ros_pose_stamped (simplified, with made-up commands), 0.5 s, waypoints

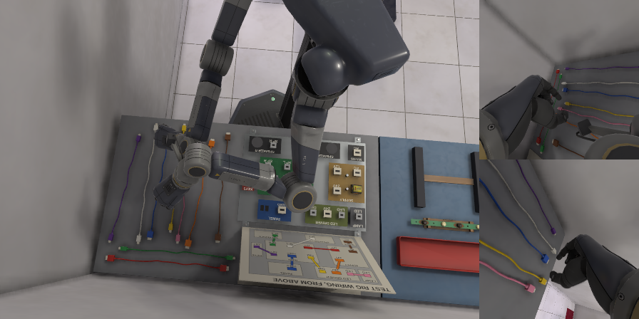R 484 70 78, -22 -45 -87, 90 -44 0, 17, tips 15 24 124, 15 69 126, 6 44 75, -10 40 66, -22 39 60. L 527 285 199, 0 1 -100, -98 -22 0, 17, tips 15 -24 124, 15 -69 125, 6 -44 74, -10 -40 66, -22 -39 60. Base. Camera 390 489 1206, -9 -22 -97, -94 35 1
right_pose: {position: {x: 0.4837, y: 0.0698, z: 0.0782}, orientation: {x: 0.820, y: 0.512, z: -0.219, w: 0.135}}
right_gripper: {position: 0.0170}
right_thumb: {thumb_x: 0.0153, thumb_y: 0.0243, thumb_z: 0.1244}
right_index: {index_x: 0.0150, index_y: 0.0685, index_z: 0.1258}
right_middle: {middle_x: 0.0057, middle_y: 0.0440, middle_z: 0.0745}
right_ring: {ring_x: -0.0105, ring_y: 0.0405, ring_z: 0.0662}
right_little: {little_x: -0.0217, little_y: 0.0393, little_z: 0.0597}
left_pose: {position: {x: 0.5270, y: 0.2854, z: 0.1987}, orientation: {x: -0.780, y: 0.625, z: 0.006, w: 0.004}}
left_gripper: {position: 0.0170}
left_thumb: {thumb_x: 0.0149, thumb_y: -0.0244, thumb_z: 0.1241}
left_index: {index_x: 0.0149, index_y: -0.0692, index_z: 0.1254}
left_middle: {middle_x: 0.0063, middle_y: -0.0436, middle_z: 0.0741}
left_ring: {ring_x: -0.0101, ring_y: -0.0401, ring_z: 0.0659}
left_little: {little_x: -0.0217, little_y: -0.0391, little_z: 0.0596}
base: {forward: 0.0000, left: 0.0000, turn_left: 0.000}

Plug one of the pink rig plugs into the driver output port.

right_pose: {position: {x: 0.4365, y: 0.0749, z: 0.0755}, orientation: {x: 0.822, y: 0.506, z: -0.223, w: 0.136}}
right_gripper: {position: 0.0172}
right_thumb: {thumb_x: 0.0153, thumb_y: 0.0238, thumb_z: 0.1244}
right_index: {index_x: 0.0148, index_y: 0.0690, index_z: 0.1258}
right_middle: {middle_x: 0.0056, middle_y: 0.0439, middle_z: 0.0746}
right_ring: {ring_x: -0.0106, ring_y: 0.0405, ring_z: 0.0661}
right_little: {little_x: -0.0213, little_y: 0.0395, little_z: 0.0594}
left_pose: {position: {x: 0.5272, y: 0.2855, z: 0.1987}, orientation: {x: -0.780, y: 0.626, z: 0.006, w: 0.004}}
left_gripper: {position: 0.0168}
left_thumb: {thumb_x: 0.0148, thumb_y: -0.0244, thumb_z: 0.1241}
left_index: {index_x: 0.0152, index_y: -0.0690, index_z: 0.1247}
left_middle: {middle_x: 0.0062, middle_y: -0.0436, middle_z: 0.0735}
left_ring: {ring_x: -0.0099, ring_y: -0.0402, ring_z: 0.0658}
left_little: {little_x: -0.0214, little_y: -0.0391, little_z: 0.0596}
base: {forward: 0.0000, left: 0.0002, turn_left: 0.000}
